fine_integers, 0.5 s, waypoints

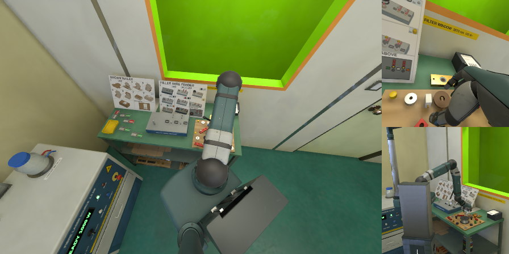R 419 -371 931, 35 9 -93, 26 -97 0, 41, tips 15 8 124, 15 85 125, 6 44 74. Base. Head -35 56. Camera -1 132 1797, 46 -32 -83, -57 -82 0
41918,-37106,93099,-30156,-4003,-5599,4100,1491,836,12395,1537,8504,12535,613,4368,7434,0,0,0,-6091,9759

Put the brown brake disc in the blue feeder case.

42122,-40361,89259,-30272,-3456,-5650,4072,1571,850,12393,1538,8520,12536,610,4337,7466,5,0,-2,-6088,9759
